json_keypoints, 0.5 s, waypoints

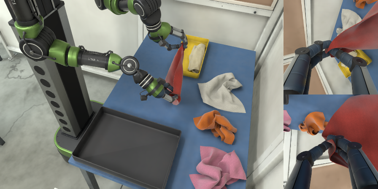R 576 -90 164, 61 45 -65, -60 80 -1, 0, tips 0 -6 146, 12 1 147, -12 5 147. L 555 45 326, 77 33 -54, -52 -15 -84, 0, tips 0 4 142, 12 -6 145, -12 -6 145. Base. Camera 678 -722 892, -24 61 -75, 93 37 0
{"right": {"points": [502.4, -143.8, 242.0, 582.1, -97.8, 164.3, 570.2, -81.7, 164.2], "thumb": [0.0, -5.7, 145.9], "index": [11.5, 0.9, 146.7], "middle": [-11.5, 4.5, 147.2]}, "left": {"points": [462.3, 5.7, 390.9, 549.8, 43.5, 317.3, 560.3, 46.6, 334.1], "thumb": [0.0, 3.8, 141.8], "index": [11.5, -5.6, 144.9], "middle": [-11.5, -6.1, 145.2]}, "base": [0.0, 0.0, 0.000]}

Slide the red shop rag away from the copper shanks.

{"right": {"points": [514.6, -147.1, 284.0, 587.6, -104.0, 198.5, 573.9, -89.6, 196.4], "thumb": [0.0, 17.9, 131.6], "index": [11.5, -17.1, 136.7], "middle": [-11.5, -14.6, 137.5]}, "left": {"points": [467.7, 31.5, 397.3, 557.0, 62.2, 322.7, 567.9, 64.6, 339.3], "thumb": [0.0, -9.2, 134.8], "index": [11.5, 7.5, 138.6], "middle": [-11.5, 7.8, 138.3]}, "base": [-0.1, -0.2, 0.000]}
